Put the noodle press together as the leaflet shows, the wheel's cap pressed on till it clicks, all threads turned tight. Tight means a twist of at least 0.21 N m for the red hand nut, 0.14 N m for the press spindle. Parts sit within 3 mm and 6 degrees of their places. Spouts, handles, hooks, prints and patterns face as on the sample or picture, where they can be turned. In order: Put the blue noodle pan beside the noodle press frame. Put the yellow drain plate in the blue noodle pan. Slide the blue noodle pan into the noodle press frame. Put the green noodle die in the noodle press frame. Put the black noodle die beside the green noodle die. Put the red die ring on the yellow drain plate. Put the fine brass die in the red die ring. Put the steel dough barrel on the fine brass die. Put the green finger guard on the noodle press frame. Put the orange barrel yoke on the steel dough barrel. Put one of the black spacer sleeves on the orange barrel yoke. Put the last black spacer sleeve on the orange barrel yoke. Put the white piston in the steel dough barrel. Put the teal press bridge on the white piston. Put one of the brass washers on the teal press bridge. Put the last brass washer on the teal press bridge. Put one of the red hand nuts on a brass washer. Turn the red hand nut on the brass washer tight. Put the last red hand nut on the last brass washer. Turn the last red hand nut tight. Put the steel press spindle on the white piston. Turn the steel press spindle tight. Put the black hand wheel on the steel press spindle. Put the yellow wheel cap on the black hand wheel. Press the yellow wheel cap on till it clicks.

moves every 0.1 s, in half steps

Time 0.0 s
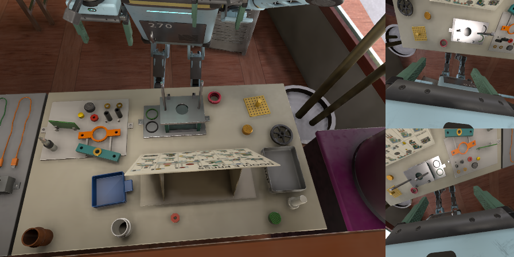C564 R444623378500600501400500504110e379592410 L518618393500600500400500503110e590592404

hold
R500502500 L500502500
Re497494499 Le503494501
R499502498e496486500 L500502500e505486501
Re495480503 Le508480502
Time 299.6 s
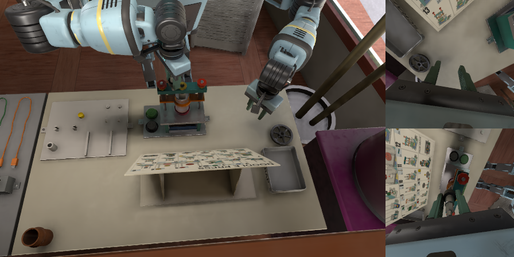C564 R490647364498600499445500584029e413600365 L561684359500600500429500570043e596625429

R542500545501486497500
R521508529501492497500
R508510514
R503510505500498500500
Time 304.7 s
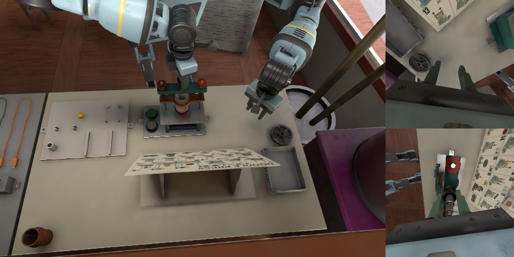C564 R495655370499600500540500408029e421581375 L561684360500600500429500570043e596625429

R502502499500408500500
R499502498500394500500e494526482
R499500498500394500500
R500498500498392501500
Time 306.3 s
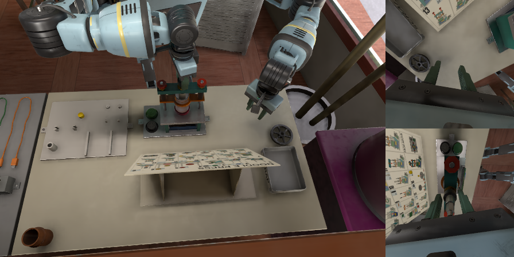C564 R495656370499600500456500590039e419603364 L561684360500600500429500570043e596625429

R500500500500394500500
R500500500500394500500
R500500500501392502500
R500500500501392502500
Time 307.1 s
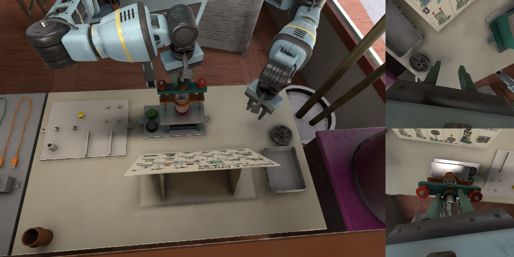C564 R495656370499600500413499451039e419610362 L561684360500600500429500570043e596625429

R500500500500394500500
R500500500499392503500e503510498
R500500500499406503461
R500502500500484500500
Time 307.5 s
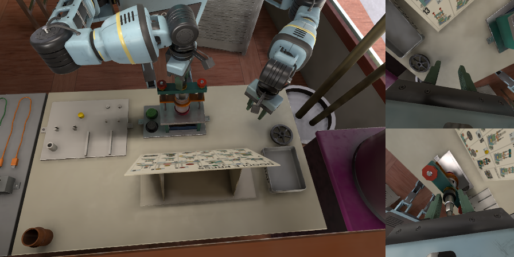C564 R495655370499600500471499404034e420613362 L561684360500600500429500570043e596625429

R500502500500566500500
R499502498500606500500e498482504
R500502500499612498500
R500502500499610498500
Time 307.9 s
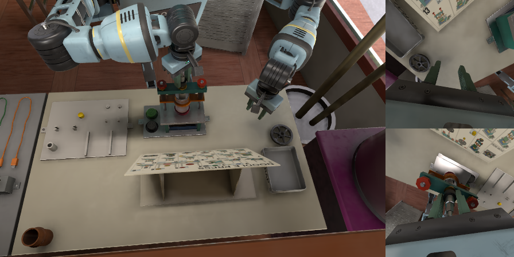C564 R495656370499600500419499441029e420611362 L561684360500600500429500570043e596625429

R500502500500610500500
R500502500500612500500e498484504
R500502500500610500500
R500502500500610500500e498480504
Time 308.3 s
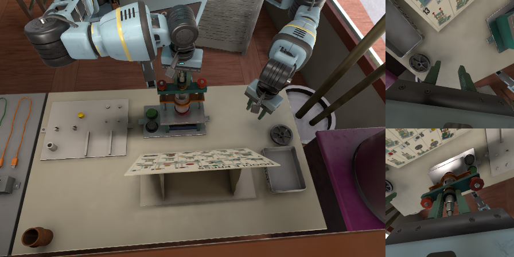C564 R495656370499600500402499520029e419608363 L561684359500600500429500570043e596624429

R500502500499610498500
R500502500499610498500
R500502500500610500500e501480506
R500502500498610501500
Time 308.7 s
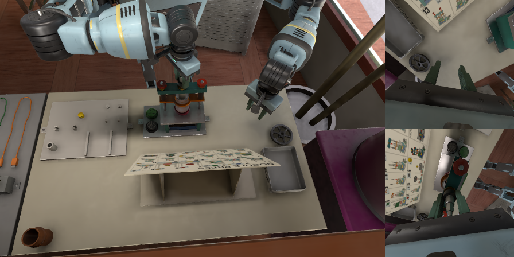C564 R495656370499600501449499586029e419603364 L561684360500600500429500570043e596625429

R502502499497610499500
R502502499497610499500e496474509
R502502499497610499500
R502502499497610499500
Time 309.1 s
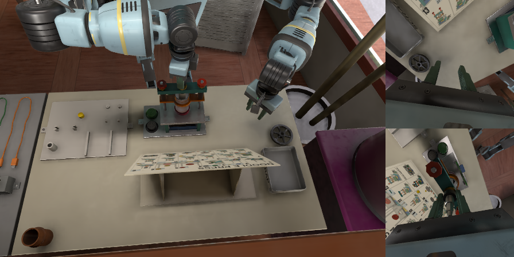C564 R495656370499600500530500595029e419599366 L561684360500600500429500570043e596625429

R501502497497608499500
R501502497498610501500e502474511
R501502497498610501500
R501502497497610499500
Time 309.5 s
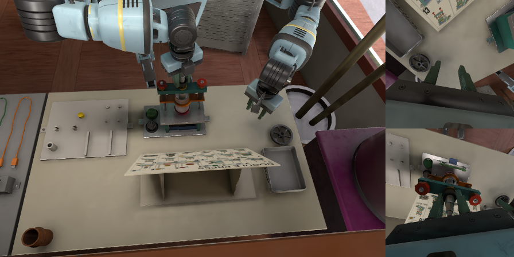C564 R495656370499600500591501542029e419594368 L561684360500600500429500570043e596625429

R501502497498610501500e504472514
R501502497498610501500
R499502498498610501500
R499502498498610501500e508468518
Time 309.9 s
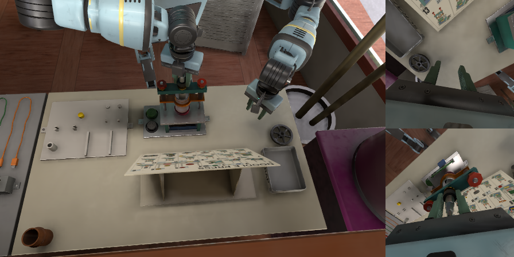C564 R495656370499600500592501461029e419588371 L561684360500600500429500570043e596625429

R499502498498610501500
R499502498498610501500
R499502498498602501500
R499502498498564501500
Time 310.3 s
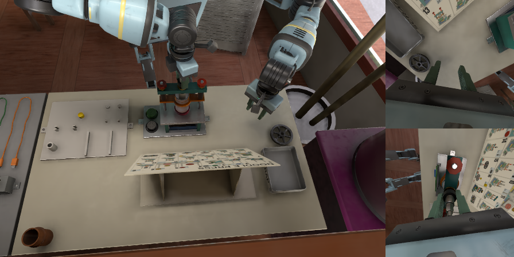C564 R495656370499600500535501406029e421582375 L561684360500600500429500570043e596625429

hold
hold
hold
R500500500500500500500
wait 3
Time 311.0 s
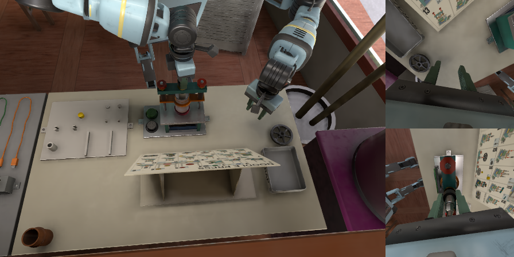C564 R495656370499600500525501403029e422581375 L561684360500600500429500570043e596625429

R499502498500452500510
R499502498500406500500
R499502498500390500500
R500500500500390500500
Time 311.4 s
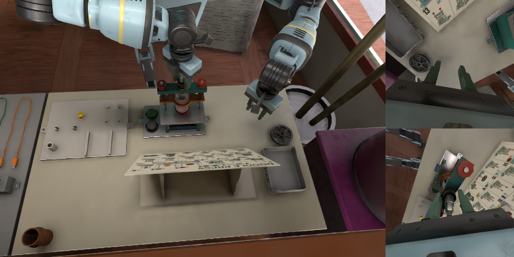C564 R495657370499600500579501439039e420586372 L561684359500600500429500570043e596625429

R500500500500390500500e494526485
R500500500500390500500
R500500500500392500500
R500500500500390500500
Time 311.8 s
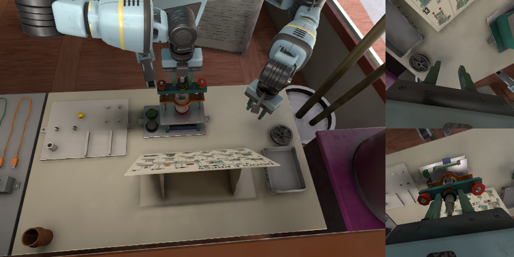C564 R495656370499600500598501517039e419592369 L561684360500600500429500570043e596625429

R500500500500390500500e501522490
R500500500500390500500
R501500502500390500500
R500500500500390500500
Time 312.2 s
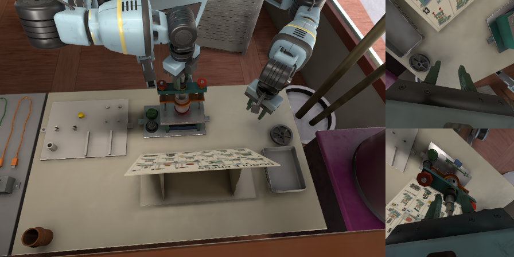C564 R495656370499600500553500585039e418598366 L561684360500600500429500570043e596625429

R500502500500390500500e499516494
R500502500500390500500
R500500500500390500500
R500500500501390502500
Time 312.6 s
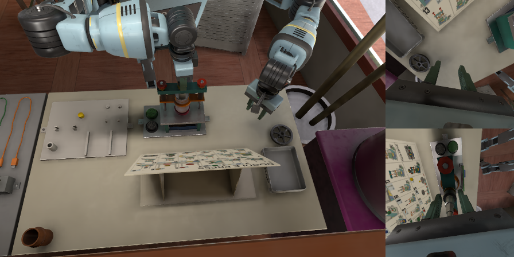C564 R495657370499600500472500596039e418602364 L561684360500600500429500570043e596625429

R502500499500390500500
R500500500500390500500e501518495
R500500500498392501500
R500500500498392501500
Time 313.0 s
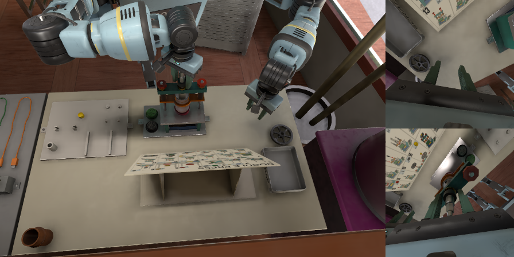C564 R495656370499600499410500544039e419607363 L561684360500600500429500570043e596625429

R500502500501390502500e502514496
R500500500501390502500
R500498500500390500500
R500500500500390500500
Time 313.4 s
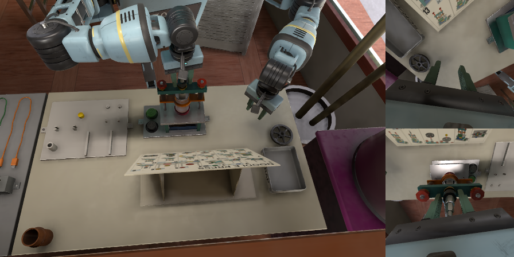C564 R495656370499600500407499463039e419610362 L561684360500600500429500570043e596625429

R500502500501390502500e503510498
R500500500501390502500
R500500500500390500500
R500500500500406500461
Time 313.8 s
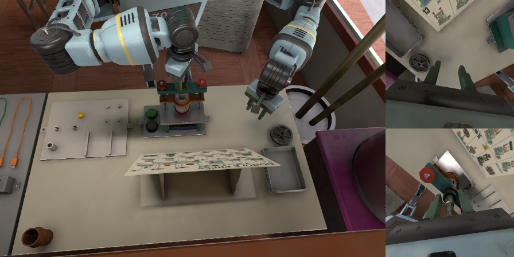C564 R495657370499600500463500407039e420614362 L561684360500600500429500570043e596625429

R500500500500482500500
R500500500500564500500
R499500498500604500500e498480504
R499500498498610501500
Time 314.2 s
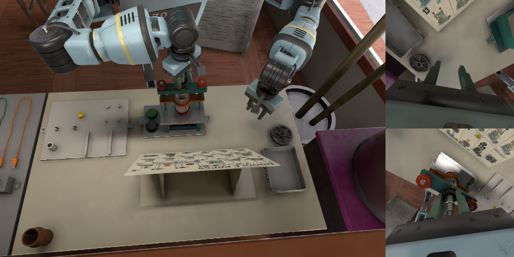C564 R495657370499600500426499432029e420613362 L561684360500600500429500570043e596625429

R500502500498610501500
R500502500500612500500
R500502500500610500500e496478505
R500502500498610501500
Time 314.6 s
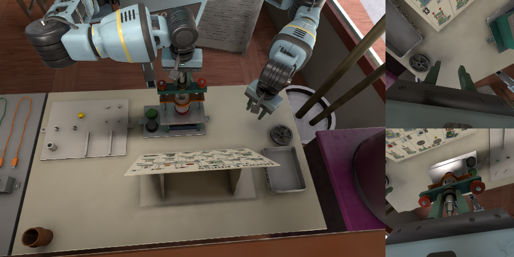C564 R495657370499600500400499509029e419609363 L561684360500600500429500570043e596625429

R500502500500610500500
R500502500500610500500
R500502500498610501500
R500502500497610499500
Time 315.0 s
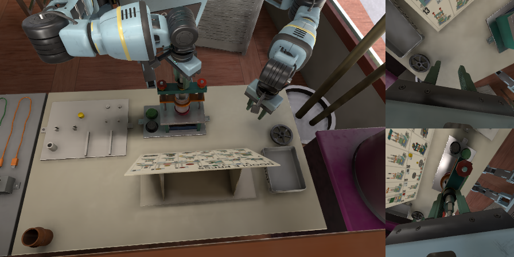C564 R495657370499600500440499580029e419606363 L561684360500600500429500570043e596625429

R500502500499610498500e498474508
R500502500499610498500
R500502500499612498500
R500502500500610500500
